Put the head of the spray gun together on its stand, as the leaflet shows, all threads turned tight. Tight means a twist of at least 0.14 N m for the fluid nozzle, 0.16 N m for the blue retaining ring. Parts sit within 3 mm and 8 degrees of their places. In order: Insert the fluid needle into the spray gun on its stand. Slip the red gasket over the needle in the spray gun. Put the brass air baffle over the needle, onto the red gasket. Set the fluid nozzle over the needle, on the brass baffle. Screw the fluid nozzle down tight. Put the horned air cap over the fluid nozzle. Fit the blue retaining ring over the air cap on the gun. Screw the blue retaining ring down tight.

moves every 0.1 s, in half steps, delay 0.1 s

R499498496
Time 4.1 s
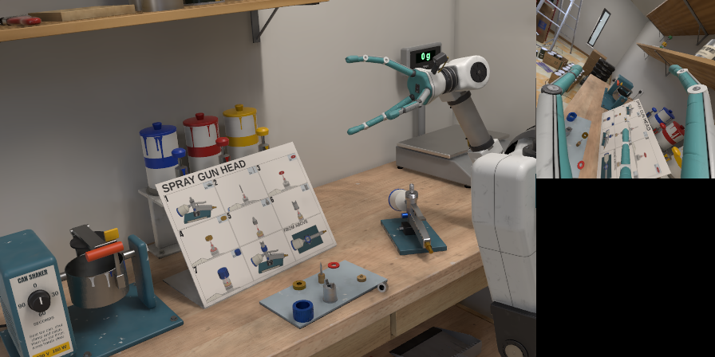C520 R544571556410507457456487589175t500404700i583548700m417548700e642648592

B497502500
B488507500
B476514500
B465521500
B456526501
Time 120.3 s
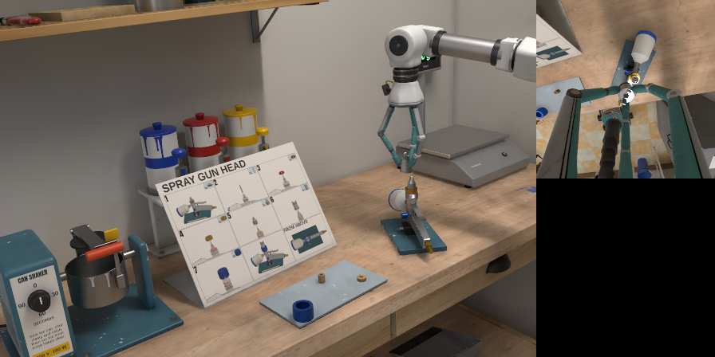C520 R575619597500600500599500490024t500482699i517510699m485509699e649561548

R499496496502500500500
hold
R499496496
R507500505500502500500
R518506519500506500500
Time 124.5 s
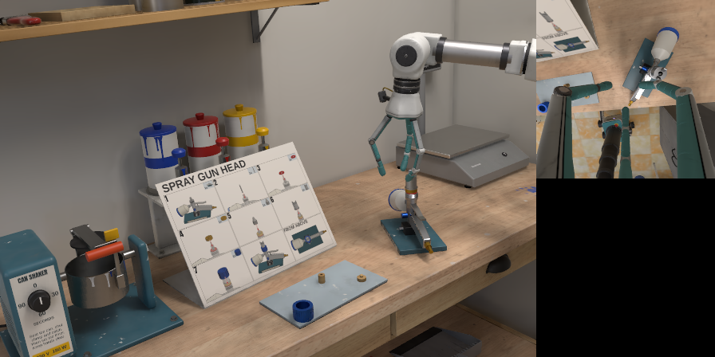C520 R566622582491599509600509500059t500464699i531518700m469518700e657561547

R425528377514472517500
R427536377514472517500
R428542380516470517500
R430548380516470517500
R430550382516470517500e468506505
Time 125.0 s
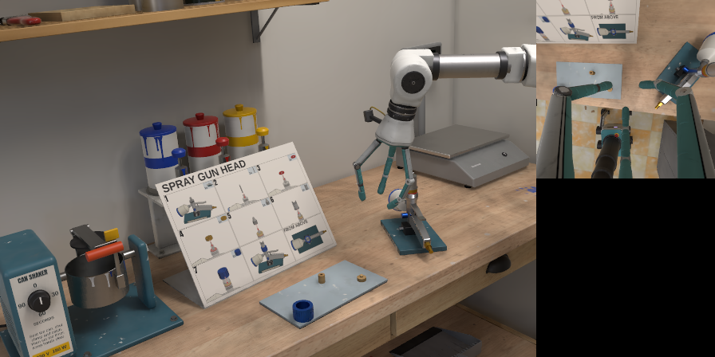C520 R549628557476596517596520522059t500464699i531518700m469518700e655562547

R430552382516470517500e458502503
R430554384516472519500e451502502
R430554384516472519500e441502500
R430554384516472517500
R430554384516470517500
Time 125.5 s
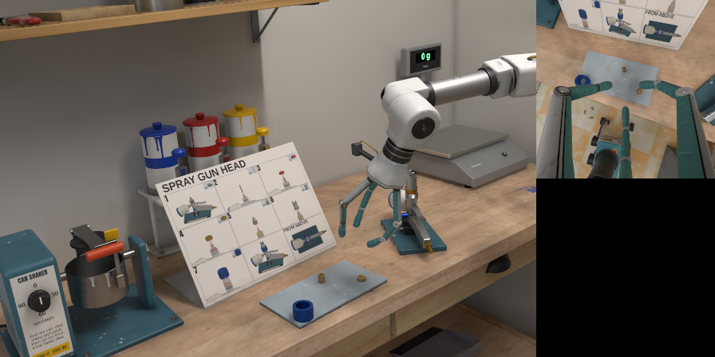C520 R534639534460589522586527544059t500464699i531518700m469518700e644561548

R433552387516472517500
R436550393514472517500
R449538413511478514500e428514489
R462528435508484510500e445512489
R478514462506490507500e470504492
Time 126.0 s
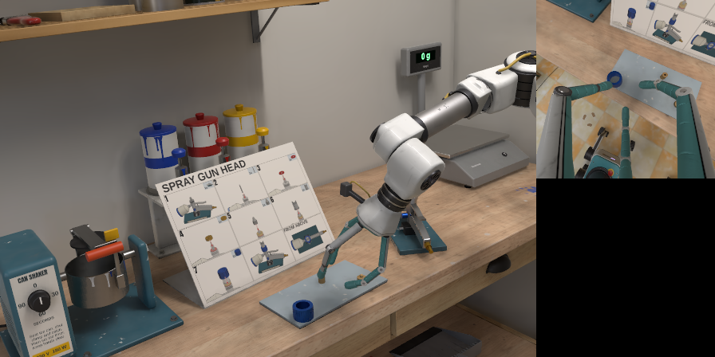C520 R519650512446581523572530563059t500464699i531518700m469518700e626563546

R490508480
hold
hold
R502498498
hold
hold
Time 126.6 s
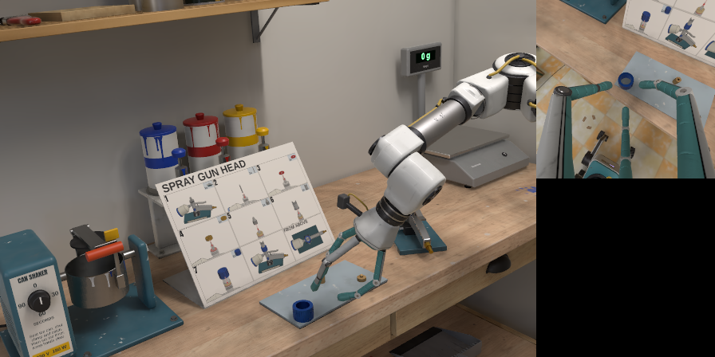C520 R516652507443579522568531567059t500464699i531518700m469518700e621564545

R485502505494500483500
R468506511489500466500
R452508516481502451500
R444510516478502445500
R444510516478500445500
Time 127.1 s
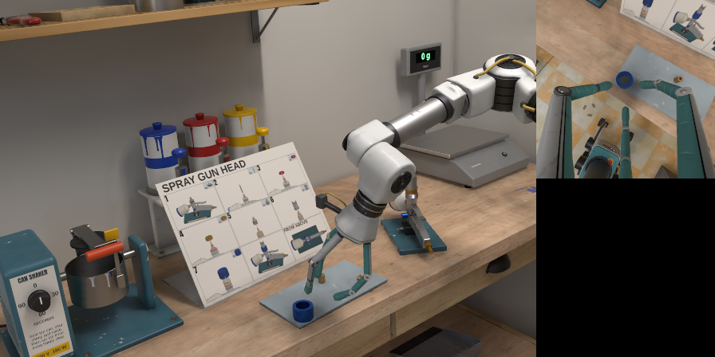C520 R512654509459590517574521564059t500464699i531518700m469518700e615564543

R444514516478500445500
R448524515479500449500
R453536512480500455500
R469546509487500470500
R484550503
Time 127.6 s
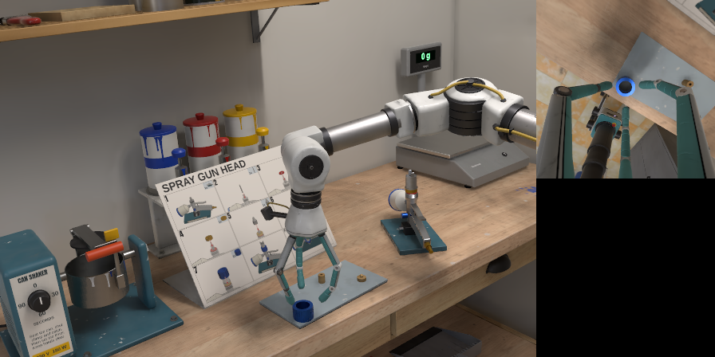C520 R504660512496600502578502562059t500464699i531518700m469518700e594572534

R496542501499500494500
R500532500
R500518500
R500510498
hold
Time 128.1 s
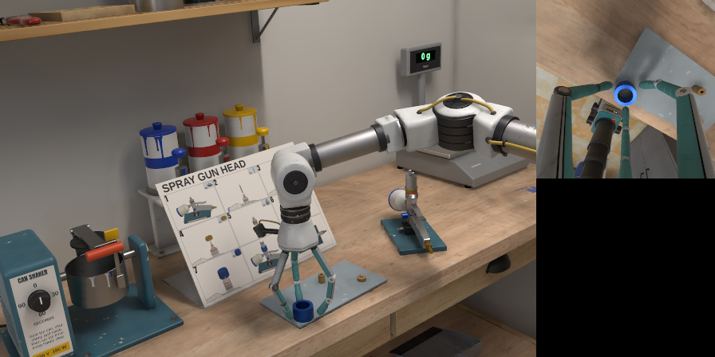C520 R503668512501600500578500562059t500464699i531518700m469518700e588579531

hold
hold
Rt500504500i495498500m504498500
hold
Rt500504500i495497500m504497500
Rt500504500i496497500m504497500
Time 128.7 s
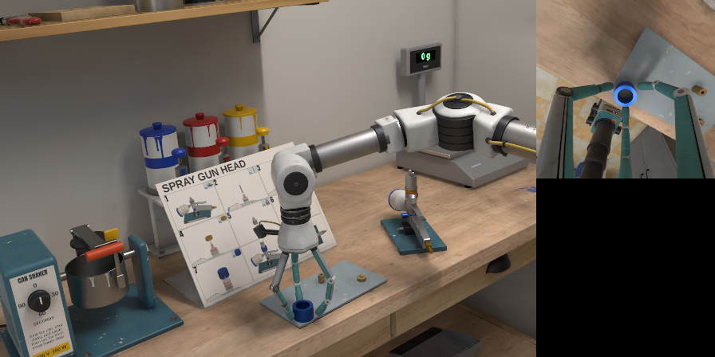C520 R503668512500600500578500562052t500468699i527516700m472516700e588579531

Rt500504500i496497500m505497500
Rt500504500i495497500m505498500
Rt500504500i495498500m505498500
Rt500504500i495497500m505498500
Rt500501500i496498499m504498499
Rt500505499i491495497m509495497
Rt500510497i486492495m514492495
